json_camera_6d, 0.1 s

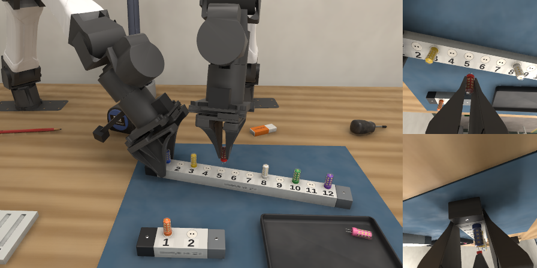R -71 61 573, 58 77 26, 26 -48 84, 35. L 39 31 519, -7 98 20, 97 12 -23, 11. Camera 1154, 0 -87 -50
{"right": {"position": [-0.071, 0.061, 0.573], "rotation": [-0.772, 0.416, 0.480, 0.263, -0.479, 0.838], "gripper": 0.035}, "left": {"position": [0.039, 0.031, 0.519], "rotation": [0.251, -0.180, 0.951, 0.965, 0.120, -0.232], "gripper": 0.011}}

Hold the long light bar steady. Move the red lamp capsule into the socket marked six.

{"right": {"position": [-0.071, 0.061, 0.573], "rotation": [-0.772, 0.416, 0.480, 0.263, -0.479, 0.837], "gripper": 0.024}, "left": {"position": [0.053, 0.034, 0.519], "rotation": [0.251, -0.195, 0.948, 0.966, 0.117, -0.231], "gripper": 0.007}}
